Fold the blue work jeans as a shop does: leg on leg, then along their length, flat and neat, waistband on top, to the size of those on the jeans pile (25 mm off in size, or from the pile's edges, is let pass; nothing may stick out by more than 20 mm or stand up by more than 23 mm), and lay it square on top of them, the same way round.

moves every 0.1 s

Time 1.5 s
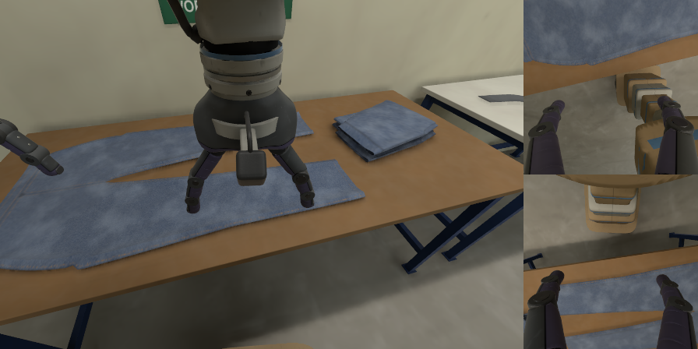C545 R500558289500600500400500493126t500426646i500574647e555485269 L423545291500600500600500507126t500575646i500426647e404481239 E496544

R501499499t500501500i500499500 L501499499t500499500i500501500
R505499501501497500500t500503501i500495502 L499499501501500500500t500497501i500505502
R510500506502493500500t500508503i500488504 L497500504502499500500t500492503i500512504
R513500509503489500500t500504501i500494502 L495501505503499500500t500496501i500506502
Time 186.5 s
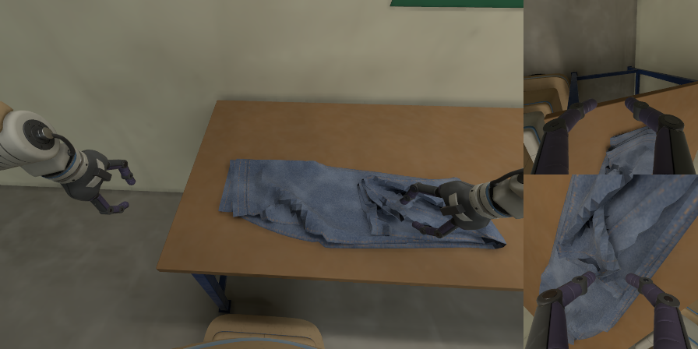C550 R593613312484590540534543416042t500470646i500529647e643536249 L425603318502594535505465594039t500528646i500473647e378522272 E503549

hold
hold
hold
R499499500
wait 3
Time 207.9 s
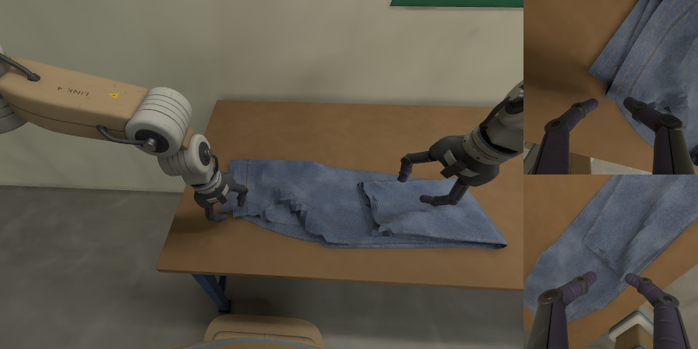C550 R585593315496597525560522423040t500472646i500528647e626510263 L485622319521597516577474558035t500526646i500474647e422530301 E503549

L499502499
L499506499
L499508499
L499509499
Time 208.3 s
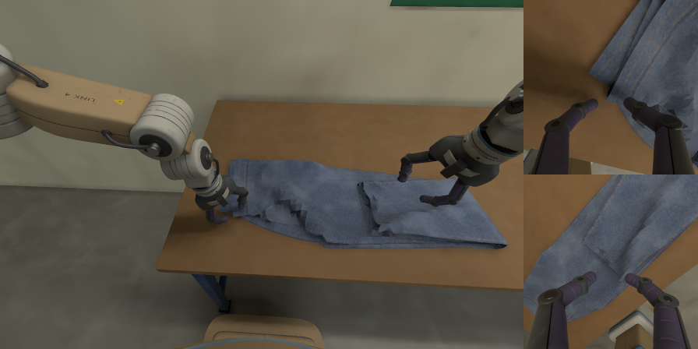C550 R585593315496597525560522423040t500472646i500528647e626510263 L485624319521597516577474558035t500526646i500474647e422532301 E503549

L499508499
L499506499t500499500i500503499
L500503499502500497500t500498500i500502500
L501499500504500495500t500499500i500501500
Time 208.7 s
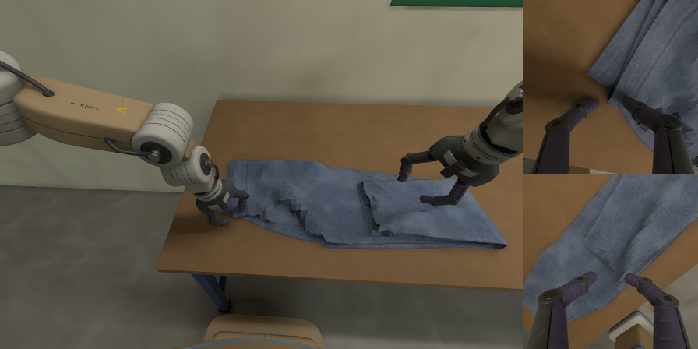C550 R585593315496597525560522423040t500472646i500528647e626510263 L485627319523596518576471558032t500525646i500476647e421535301 E503549

L500498500505500494500t500494498i500509497
L500498500505500493500t500496500i500503500e486504498
L500499500505500493500t500490497i500515495
L501498500505500493500t500498501i500501501
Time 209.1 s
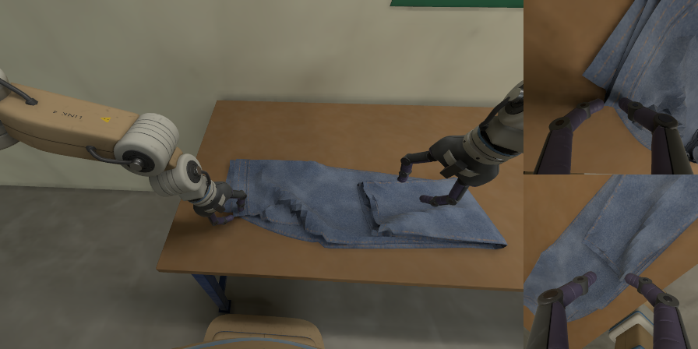C550 R585593315496597525560522423040t500472646i500528647e626510263 L486627319532591525573459555015t500517644i500486644e416536300 E503549

L500499499505500493500t500492498i500512497
L500499499505500493500t500499501i500499502
L499500499505500494500t500496499i500507498
L499500500504500495500t500488495i500518492
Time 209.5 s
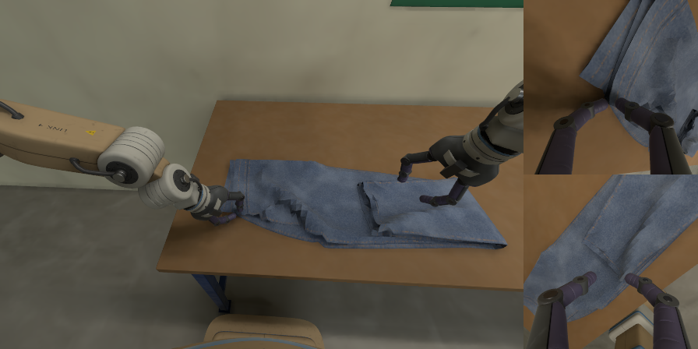C550 R585593315496597525560522423040t500472646i500528647e626510263 L486627320540586531569449552006t500513644i500491644e409540298 E503549

L499500499503500496500t500500501i500501500
L498500498t500491496i500513494
L497500497501500499500t500479489i500529482
L497500497t500472482i500537472
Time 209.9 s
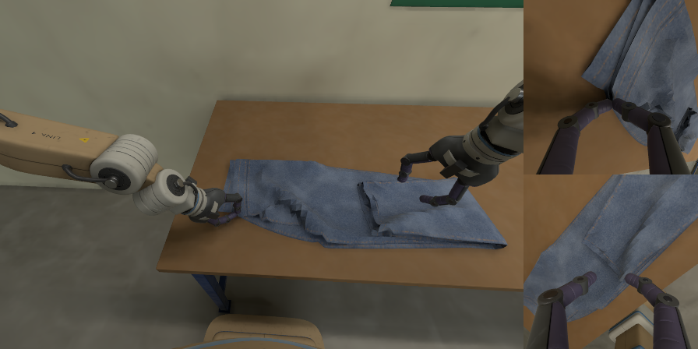C550 R585593315496597525560522423040t500472646i500528647e626510264 L486628319543584533567446551000t500509643i500496643e406543297 E503549

L499500498t500473483
Lt500473483i500535473
hold
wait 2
L498497499500501499500
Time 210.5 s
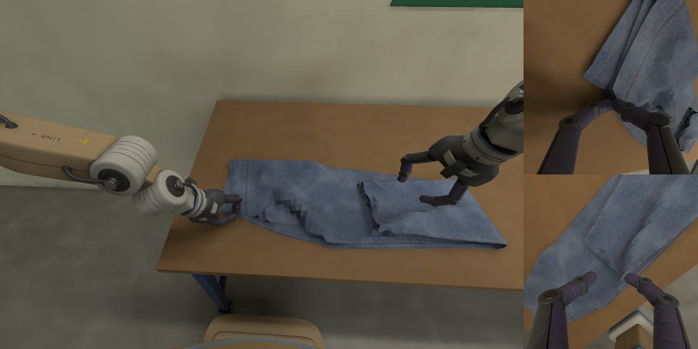C550 R585593315496597525560522423040t500472646i500528647e626510264 L486628319543584533567446551000t500509643i500497642e405543297 E503549

L497494499
L495493499500502499500
L495493499501502499500
L494493499501502499500
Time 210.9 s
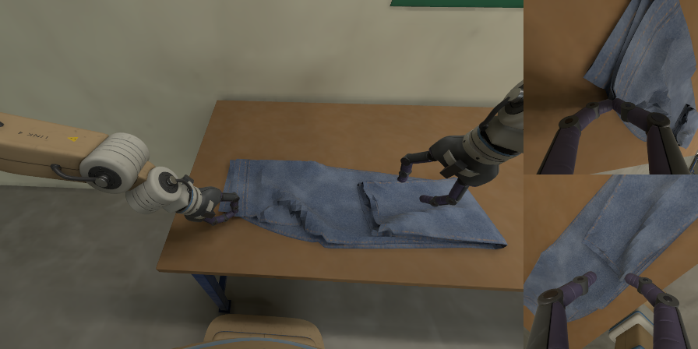C550 R585593315496597525560522423040t500472646i500528647e626510264 L484626319545583532568445549000t500509643i500497642e402542295 E503549

L494493500501502499500
L494494500501503498500
L493495499500503498500
L492497499500503499500
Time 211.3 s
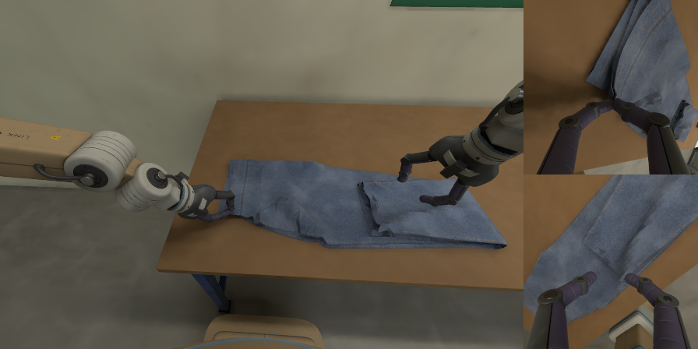C550 R585593315496597525560522423040t500472646i500528647e626510264 L481624319548582531568443546000t500509643i500497642e397541293 E503549

L492498500501503499500
L492499500501504498500
L492500500501504498500
L491500500501503498500
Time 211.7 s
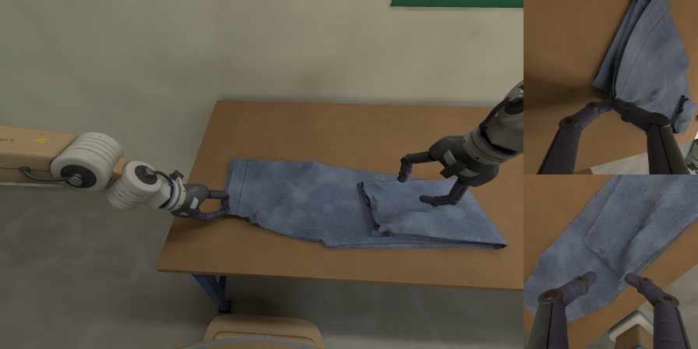C550 R585593315496597525560522423040t500472646i500528647e626510264 L478624320552580530569441541000t500509643i500497642e392542290 E503549

L492500499501503499500
L493500499501503499500
L493500500501503499500
L494500500
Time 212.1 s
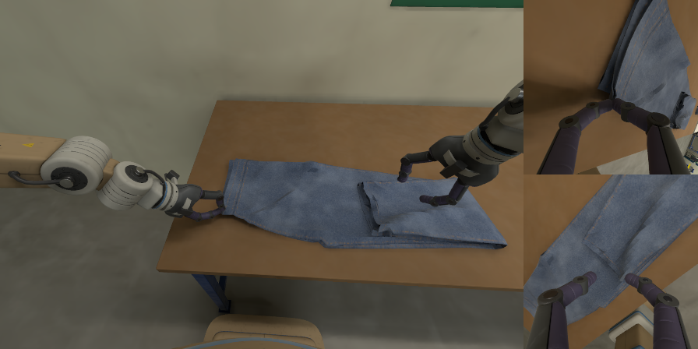C550 R585593315496597525560522423040t500472646i500528647e626510264 L475624320554579528570439537000t500509643i500497642e389544287 E503549

L495500500500501499500
L497500499500501499500
hold
hold
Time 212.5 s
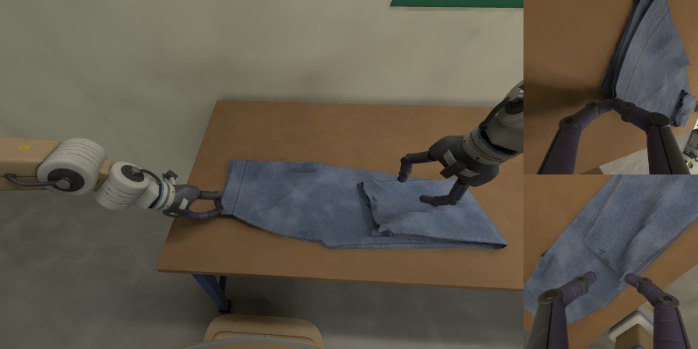C550 R585593315496597525560522423040t500472646i500528647e626510264 L474625320555579528570438536000t500509643i500497643e387544286 E503549

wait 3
L498500500
L498502502
L499504503
L499504503500500501500
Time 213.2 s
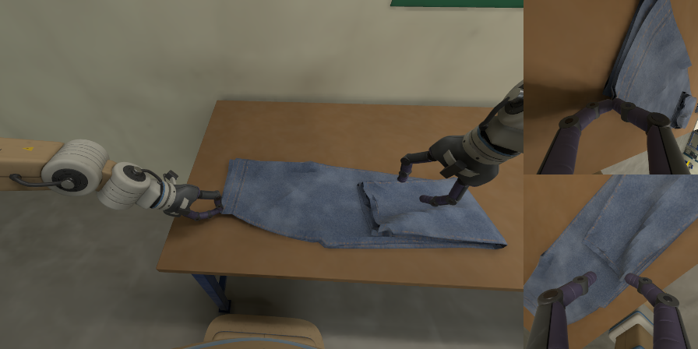C550 R585593315496597525560522423040t500472646i500528647e626510264 L474626321555579528570438536000t500509643i500497643e388545286 E503549

L498503503
L499502502
L499501501501500500500t500480489i500526483
L499499500t500496498i500504497
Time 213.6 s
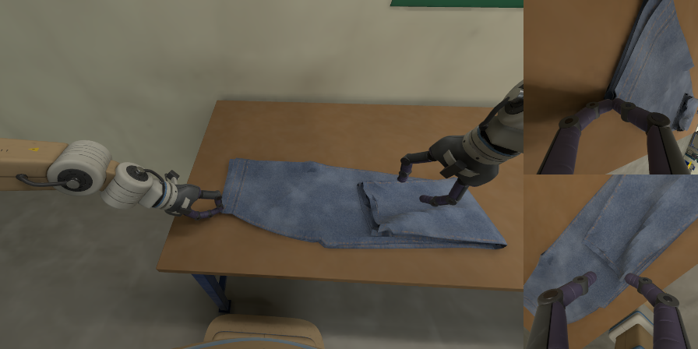C550 R585593315496597525560522423040t500472646i500528647e626510264 L474628322555579528570439536000t500509644i500496643e388546286 E503549

L498497498t500508502i500488503
L496496497t500510503i500484504
L495496497t500510503i500485504
L494496496500499500500t500507501i500490502e497494498
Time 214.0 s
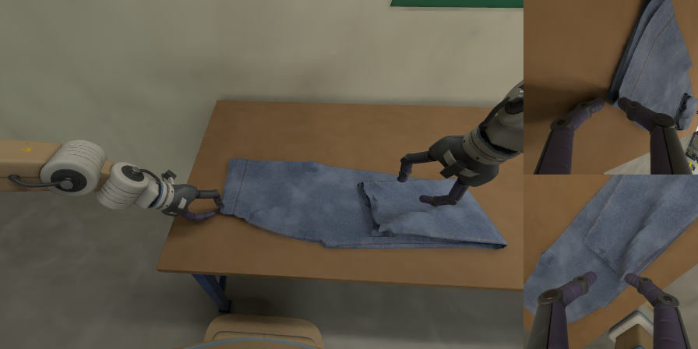C550 R585593315496597525560522423040t500472646i500528647e627510264 L472627322554579529570439536020t500519646i500482646e387545285 E503549

L495495496498496499500t500505500i500494501e495495497
L496494498497492497500i500496500e495499496
L497494498496490496500t500502500
L497494499496489496500
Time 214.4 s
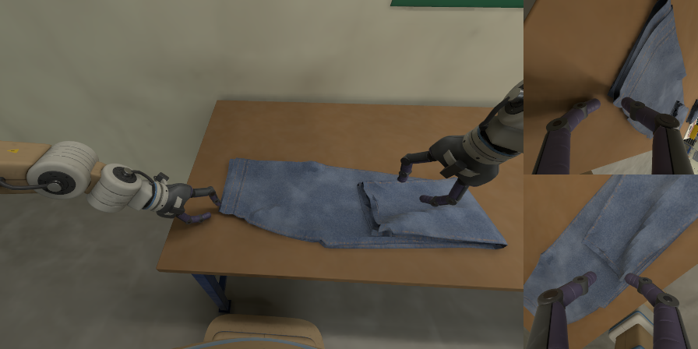C550 R585593315496597525560522423040t500472646i500528647e627510264 L470625321554578531564438545029t500523646i500478647e385544283 E503549

L498493499496489496500
L497493498496489496500
L497492498496488496500
L497492498495488496500
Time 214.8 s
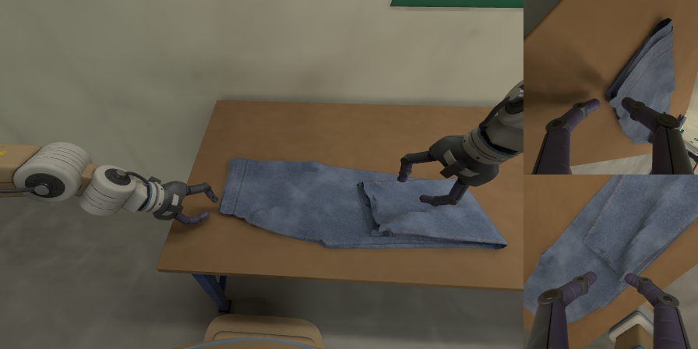C550 R585593315496597525560522423040t500472646i500528647e627510264 L469622321553577536549438561029t500523646i500477647e383544281 E503549

L497492499495487495500
L498492499495487495500
L498492498495487495500
L498493498495487495500
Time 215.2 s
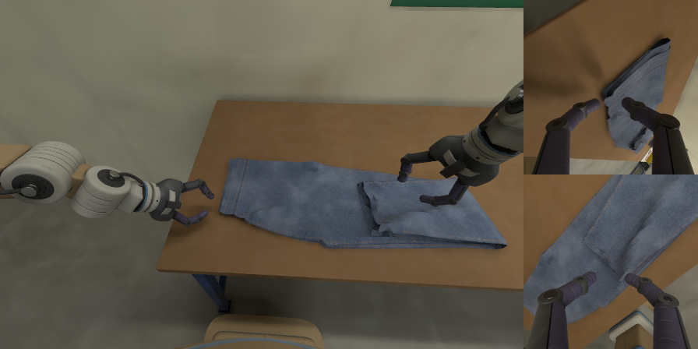C550 R585593315496597525560522423040t500472646i500528647e627510264 L468619321551576540531440574029t500523646i500477647e381543280 E503549

L498493499495486495500
L499494499495485495500
L499495499495485495500
L500496498494485495500t500501500i500499500
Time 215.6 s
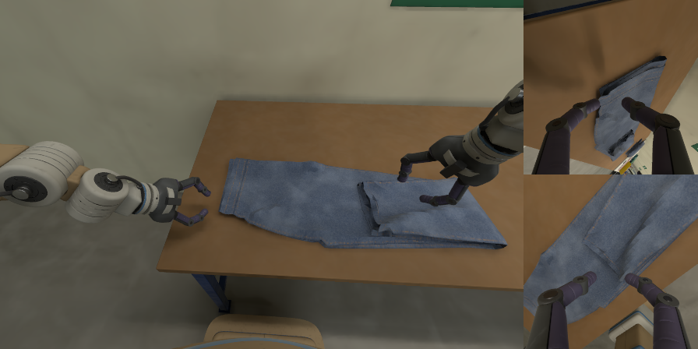C550 R585593315496597525560522423040t500472646i500528647e627510264 L467617321548575545508445583029t500523646i500477647e381543280 E503549

L500496498494485495500e506494507
L501497499495485494500t500502500i500498500
L501497500495485494500
L501497499494485495500t500502500i500498500
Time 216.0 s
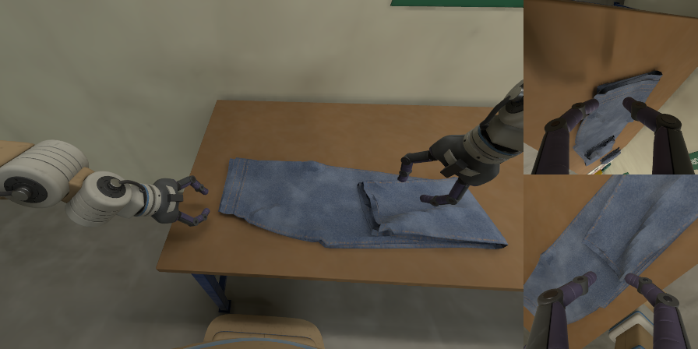C550 R585593315496597525560522423040t500472646i500528647e626510264 L467616321544575549487451586033t500525646i500476647e384542282 E503549

L501497499494484495500i500498500
L501497500494484494500t500502500i500498500
L501497500494484494500i500498500
L501497500494484495500t500502500i500498500
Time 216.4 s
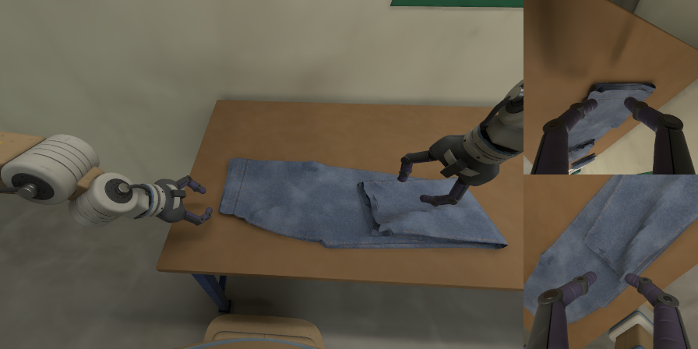C550 R585593315496597525560522423040t500472646i500528647e626510264 L468615321538576552460463584038t500527646i500473647e388540286 E503549

L502497501494484495500
L503498501494484494500t500502500i500498500
L503498501494485494500
L502498501494485495500t500502500i500498500e519488511
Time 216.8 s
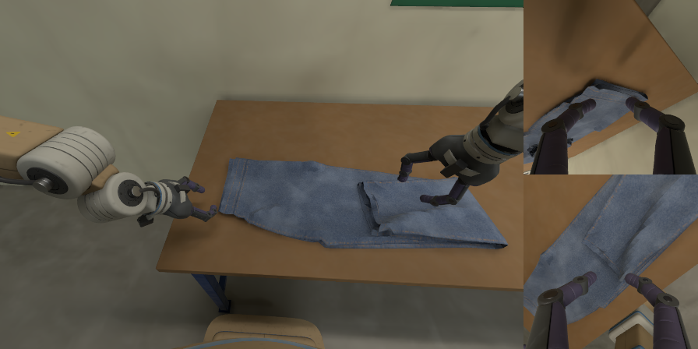C550 R585593315496597525560522423040t500472646i500528647e626510264 L469615322532578553438475574042t500529646i500471647e395537291 E503549

L502497500494484495500
L503497500495485495500t500502500i500498500
L503498501495485495500
L504498502494485495500t500502500i500498500
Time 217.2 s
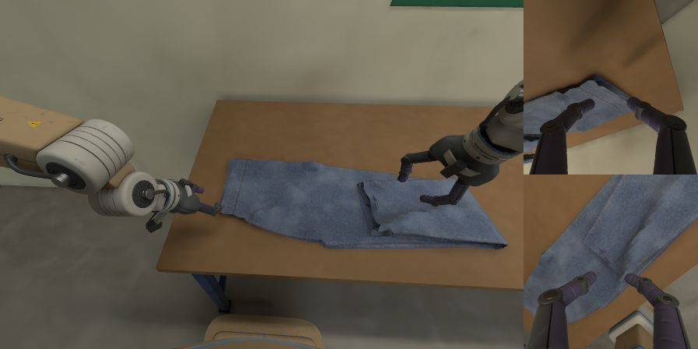C550 R585593315496597525560522423040t500472646i500528647e626510264 L470614323526580554421486560045t500531646i500469647e403532295 E503549

L504498502494485495500
L503498501495486495500i500498500
L504498501495486495500t500501500
L504498501495486495500t500501500i500498500
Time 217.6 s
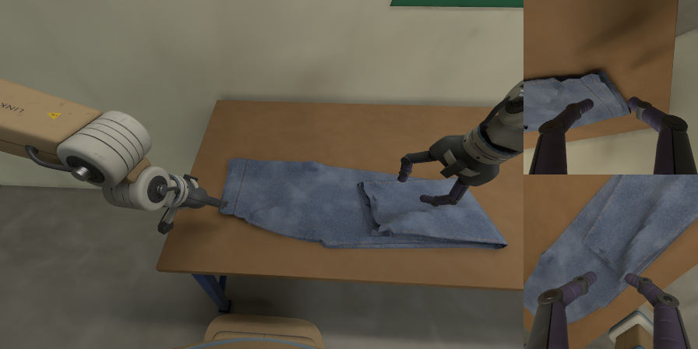C550 R585593315496597525560522423040t500472646i500528647e626510263 L472614324521583552409496542048t500533646i500468647e410530298 E503549

L504498501495487495500t500501500
L503498501495488495500t500502500
L503499501496488496500i500499500
L504499501496488496500i500499500
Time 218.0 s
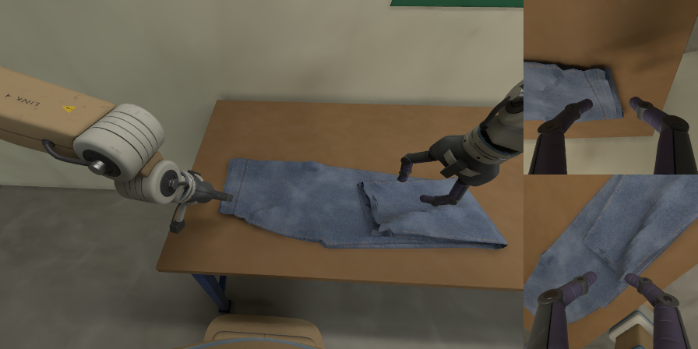C550 R585593315496597525560522423040t500472646i500528647e626510263 L473614325517585550403505524051t500535646i500467647e414529299 E503549

L504498501496489496500
L503498501496490496500t500501500i500499500e506497501
L502499501496490496500i500499500
L502499500497490497500
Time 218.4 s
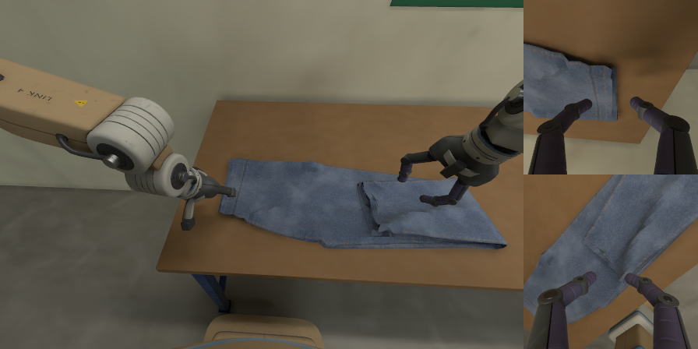C550 R585593315496597525560522423040t500472646i500528647e626510264 L475614326515587547401512508053t500535646i500466647e417528299 E503549

L502498500498494498500
L500498499
hold
L499499499
hold
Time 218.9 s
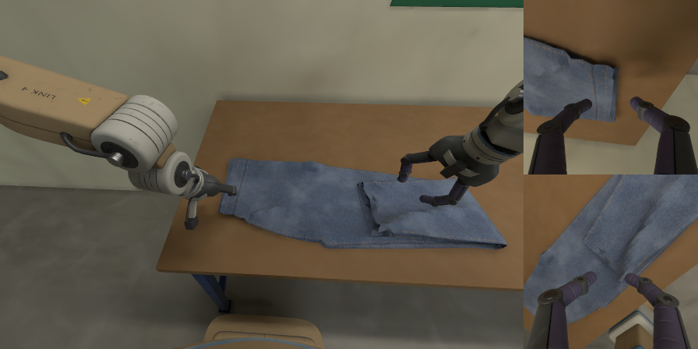C550 R585593315496597525560522423040t500472646i500528647e626510263 L475614326514588546401513505053t500535646i500466647e418528300 E503549

L501499499 B500500501
L502499499 B500500503
L503499499500501500500 B501501505
L505498499500502500500 B501501507
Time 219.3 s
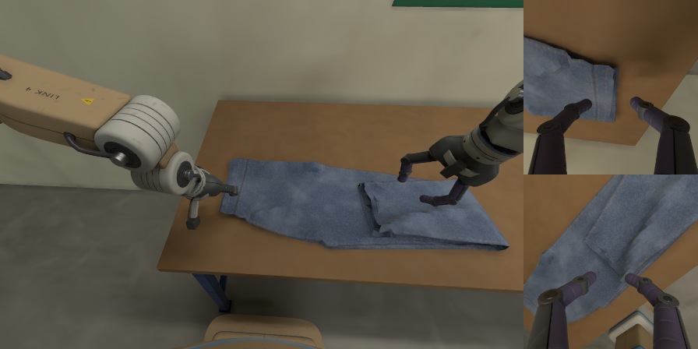C550 R585593315496597525560522423040t500472646i500528647e626510264 L476614326514588546401513505053t500535646i500466647e419528300 E503549

L506499499500502500500 B501501508
L508499499500502500500 B502501510
L510498499500502499500 B502501512
L512499500500503499500 B502501515
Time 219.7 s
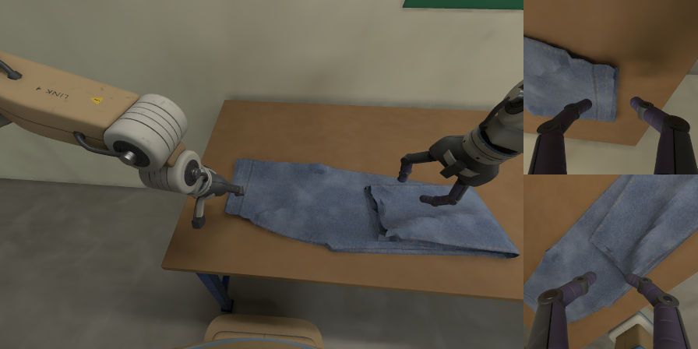C550 R585593315496597525560522423040t500472646i500528647e626510264 L480614326516588546401514508053t500535646i500466647e422528300 E503549

L512499499500504500500 B502502516
L513499498500504500500 B503502517
L514499498501503500500 B503502518
L516498498501504500500 B503502520
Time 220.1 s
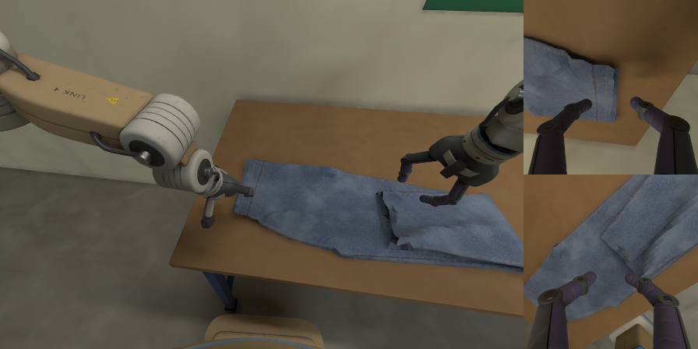C550 R585593315496597525560522423040t500472646i500528647e626510264 L486614326518588545402513514053t500535646i500466647e426529301 E503549

L517498498500504500500 B503502521
L516499498500504499500 B503502521
L517499497500505499500e511498500 B503503522
L517498497500505500500e514498500 B503503523
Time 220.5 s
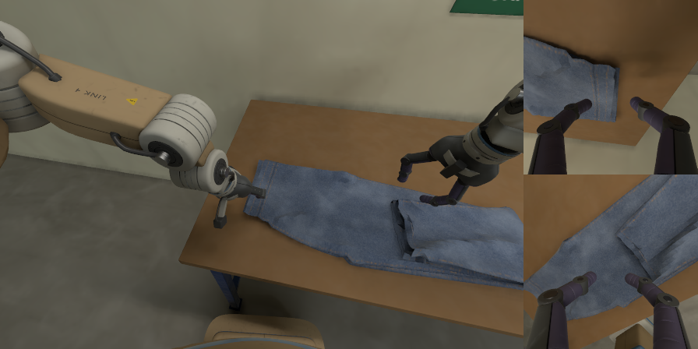C550 R585593315496597525560522423040t500472646i500528647e626510263 L494614325521587543403514521053t500535646i500466647e431529302 E503549

L518498497500505500500 B504503523
L519499496500505500500 B504502524
L519499496500504500500 B504502524
L519498495500504499500 B503503524
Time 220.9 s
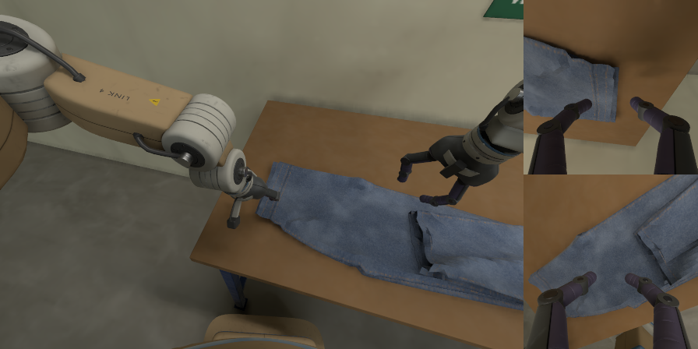C550 R585593315496597525560522423040t500472646i500528647e626510263 L503614324524588542405513527053t500535646i500466647e438529302 E503549

L518498495500505499500 B503503524
L517499494500505500500 B503503524
L517499494500505500500 B504502523
L517499495501505500500 B504502522
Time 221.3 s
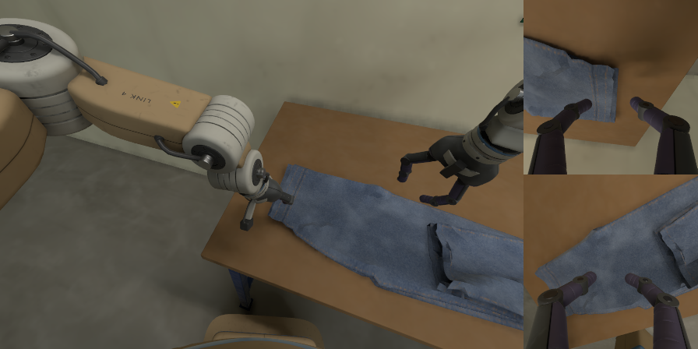C550 R585593315496597525560522423040t500472646i500528647e626510265 L510614323527588540407513533053t500535646i500466647e443530301 E503549

L516499495501504500500 B503502521
L514498494500504499500 B502502519
L513498494500504499500 B503502518
L513498495500503500500 B503502518
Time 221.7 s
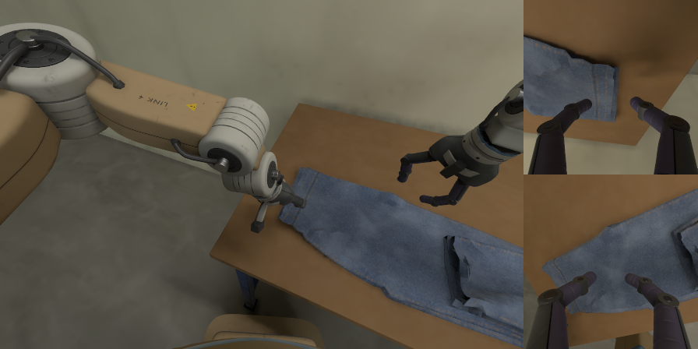C550 R585593315496597525560522423040t500472646i500528647e626510264 L518614320530587538409513540053t500535646i500466647e448531301 E503549

L512499496500503500500 B502502516
L510499495500503500500 B502502514
L509498494500503499500e507498498 B502501513
L507498495 B502501511
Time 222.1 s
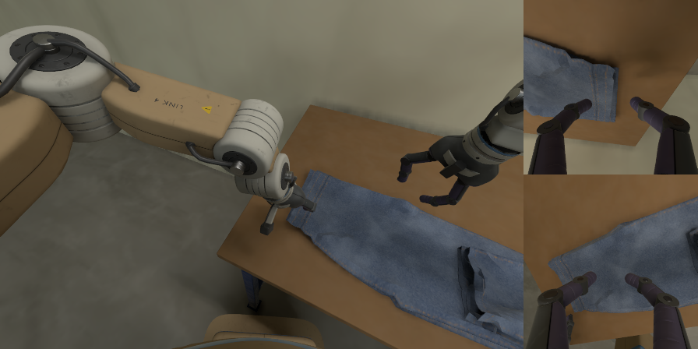C550 R585593315496597525560522423040t500472646i500528647e626510264 L523614319532588537411514544053t500535646i500466647e452531300 E503549

L506498497500502500500 B501501509
L504499497 B501501508
L503499497 B501501506
hold
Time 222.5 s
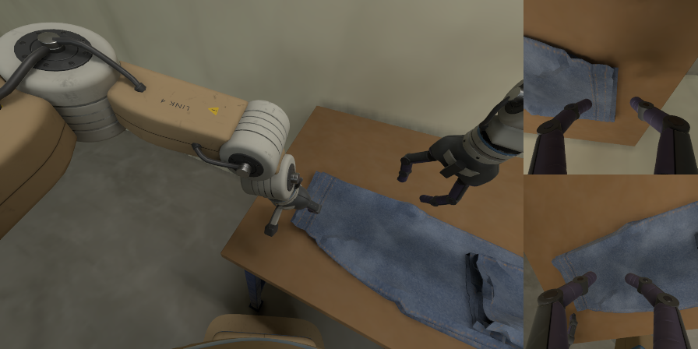C550 R585593315496597525560522423040t500472646i500528647e626510264 L525614318532588536412513545053t500535646i500466647e454531299 E503549

B500500501
hold
hold
R494500504501499498500t500496500i500504500
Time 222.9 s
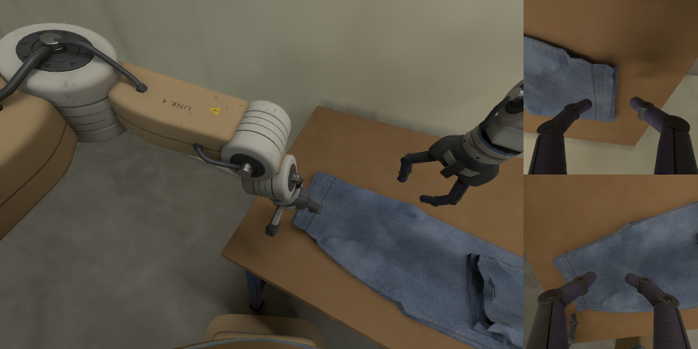C550 R585593315496597525560522423040t500472646i500528647e626510264 L526614318532588536412514545053t500535646i500466647e454531299 E503549

R489501510502498496500t500495500i500505500
R487502513502498495500
R486503513503498494500
R485503514503497494500
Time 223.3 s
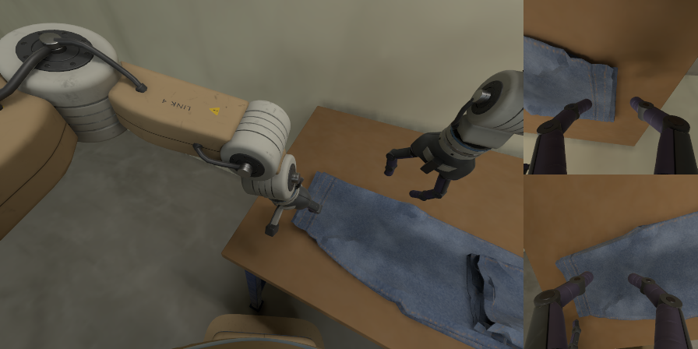C550 R580595321503596528563520425049t500467646i500532647e618509271 L526614318532588536412514545053t500535646i500466647e454531299 E503549

R485503515503497493500
R484504517504497492500
R483505517504496492500
R483505517504496492500
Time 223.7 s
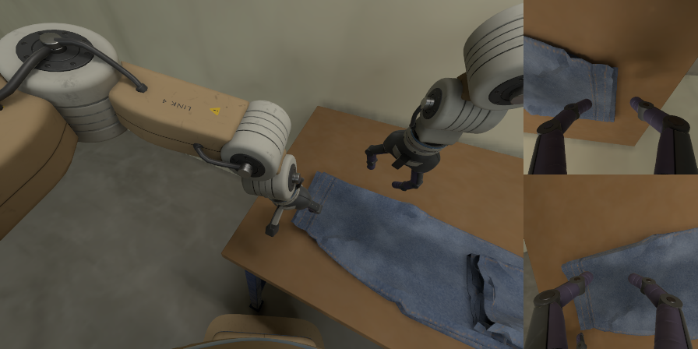C550 R574597328512594533569516430049t500467646i500533647e606508279 L526614318532588536412514545053t500535646i500466647e455531299 E503549

R483506517505496491500
R482507517505496491500
R482506517505496491500
R483506515505496490500
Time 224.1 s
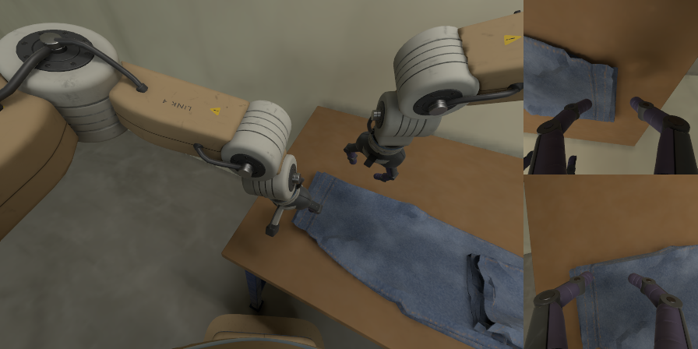C550 R567600337522589540575511435049t500467646i500533647e591510287 L526614318532588536412514545053t500535646i500466647e455531299 E503549

R484507514505495490500
R484507513505495491500
R485507511504496491500t500499500i500501500
R486508509502496492500
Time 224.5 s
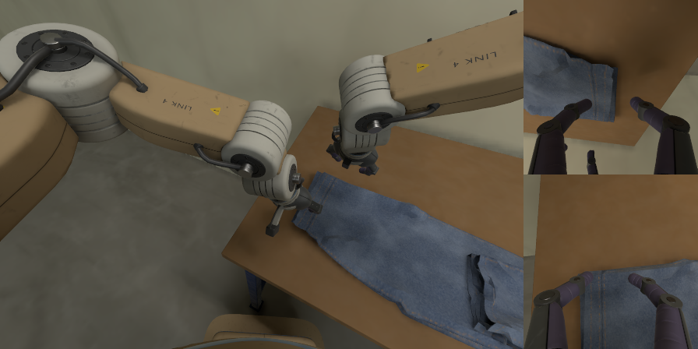C550 R561604343531583547580503440050t500467646i500533647e576515291 L526614318532588536412514545053t500535646i500466647e455531299 E503549

R487508509501496495500t500498500i500502500
R488507509500496496500
R489507508500496496500
R489508508500497496500t500499500
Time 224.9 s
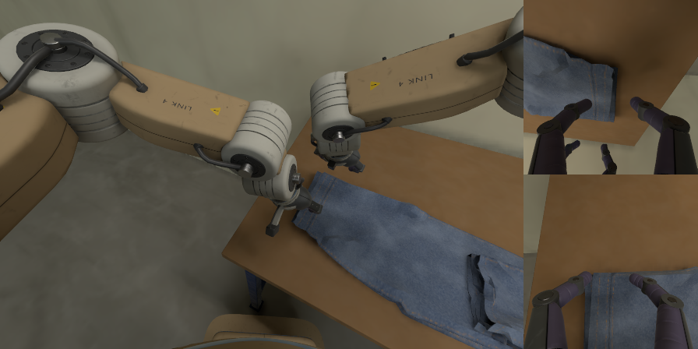C550 R555608347535580549584497445053t500465646i500534647e567519292 L526614318532588536412514545053t500535646i500466647e455531299 E503549

R490508507500497496500t500499500i500501500
R492506506500497496500
R493506504500497496500t500499500i500502500
R493506503500497497500t500499500
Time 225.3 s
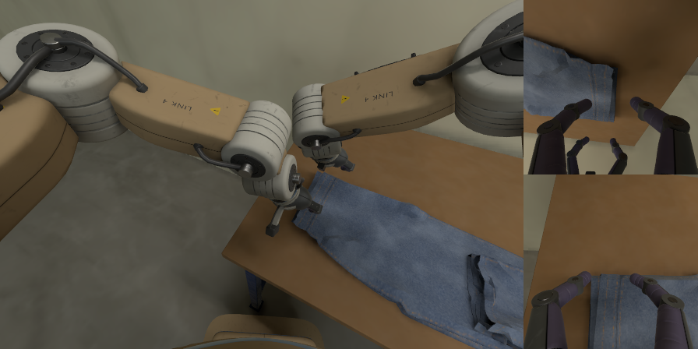C550 R552612351538578550586491449054t500464646i500535647e560524292 L526614318532588536412514545053t500535646i500466647e455531299 E503549

R494506503500497497500t500499500
R495505503500497497500t500499500
R496505502500498497500t500499500i500501500e495513501
R497504501500498498500e497513502
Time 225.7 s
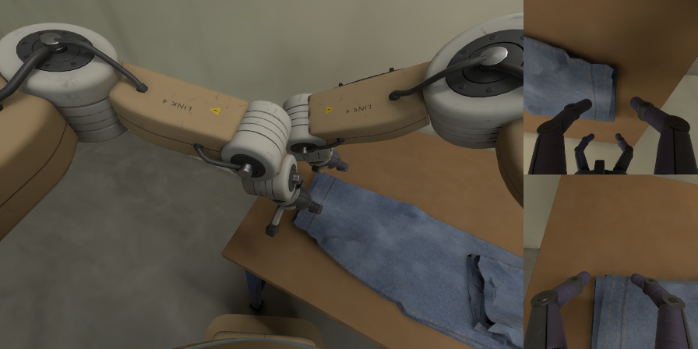C550 R550615352539577551587487452057t500463646i500536647e557529292 L526614318532588536412514545053t500535646i500466647e455531299 E503549

R498503500501498498500e497510501
Re498507501
hold
hold
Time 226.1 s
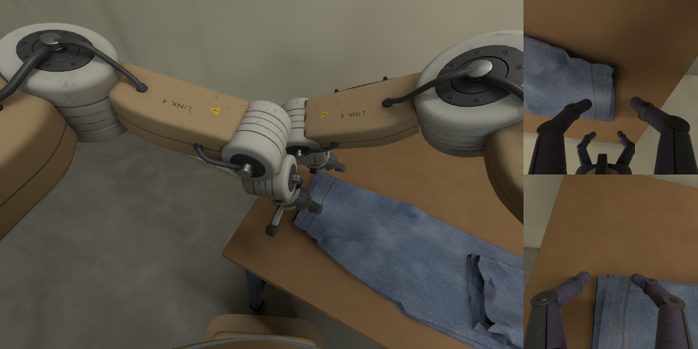C550 R549616353539576552588486454057t500463646i500537647e556531293 L526614318532588536412514545053t500535646i500466647e455531299 E503549

hold
R501502499 L501502498
R501505498499500500500 L501505498
R500506498499500499500 L502508498
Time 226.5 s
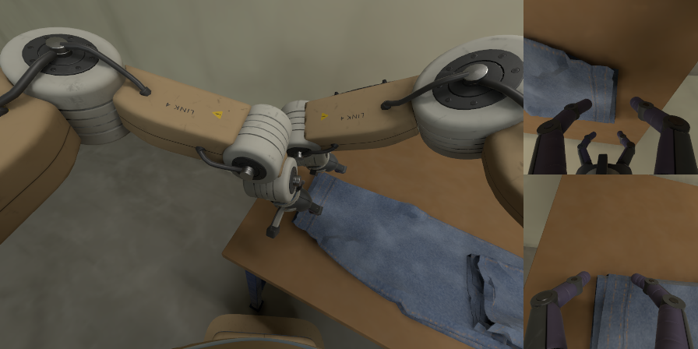C550 R549617353540576552588486454057t500463646i500537647e556532293 L526616317532588536412514545053t500535646i500466647e455532299 E503549

R500507498 L502509498500500499500
R500509498 L502510497500501499500
R500510498500501499500 L502511497500501499500
R501510497 L503512497
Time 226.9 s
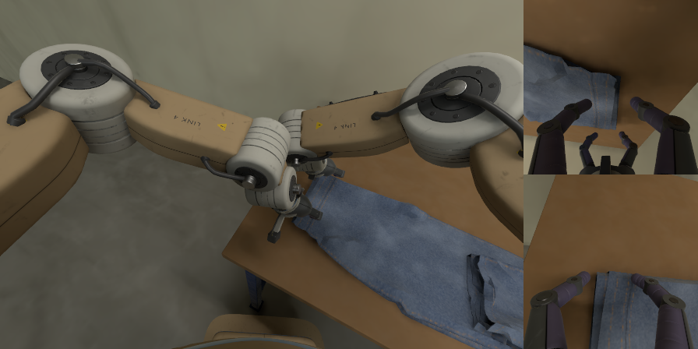C550 R549622353541576551587484453057t500463646i500537647e554536293 L528621317533587535412515546053t500535646i500466647e456536299 E503549

R501510497499500499500 L503512497
R501509498e502515501 L503511497500500499500
R500508498 L502510498
R501507498 L501508498
